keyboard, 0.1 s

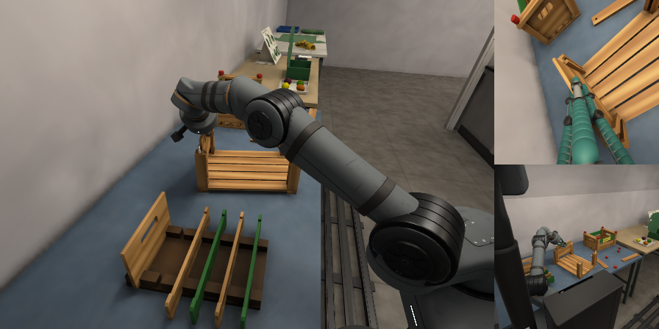R -128 413 806, -2 67 74, 100 3 0, 13. Base. Camera 1361, 2 56 83, 100 -3 0

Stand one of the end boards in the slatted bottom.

> f11 x13
